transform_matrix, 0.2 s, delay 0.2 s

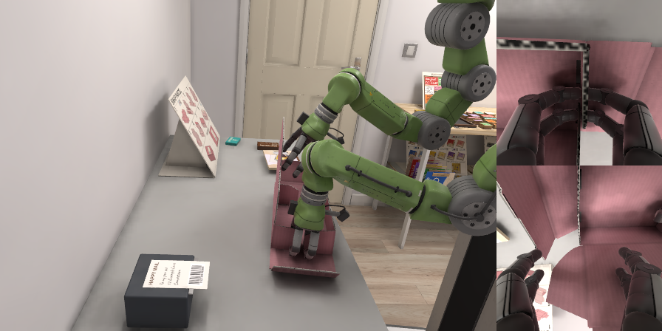R 476 -116 148, 49 -1 -87, 3 100 0, 116, tips 18 -64 147, 18 68 147, -18 68 147, -18 -67 147. L 452 112 0, 10 -1 -99, 2 100 0, 0, tips 18 11 128, 18 -4 128, -18 -7 130, -18 7 130. Base. Camera 563 852 543, 3 -92 -40, -100 -6 6
right matrix: -0.872 0.026 0.489 0.476 0.025 1.000 -0.008 -0.116 -0.489 0.005 -0.872 0.148; gripper: 0.116; thumb: 0.018 -0.064 0.147; index: 0.018 0.068 0.147; middle: -0.018 0.068 0.147; ring: -0.018 -0.067 0.147
left matrix: -0.994 0.024 0.102 0.452 0.023 1.000 -0.007 0.112 -0.102 -0.004 -0.995 0.000; gripper: 0.000; thumb: 0.018 0.011 0.128; index: 0.018 -0.004 0.128; middle: -0.018 -0.007 0.130; ring: -0.018 0.007 0.130
base: 0.000 0.000 0.000

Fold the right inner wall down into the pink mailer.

right matrix: -0.916 0.014 0.401 0.472 0.032 0.999 0.038 -0.132 -0.400 0.048 -0.915 0.149; gripper: 0.091; thumb: 0.018 -0.056 0.147; index: 0.018 0.051 0.147; middle: -0.018 0.050 0.147; ring: -0.018 -0.050 0.147
left matrix: -0.994 0.027 0.103 0.449 0.026 1.000 -0.006 0.113 -0.103 -0.003 -0.995 -0.009; thumb: 0.018 0.005 0.126; index: 0.018 0.005 0.124; middle: -0.018 0.002 0.124; ring: -0.018 -0.002 0.126
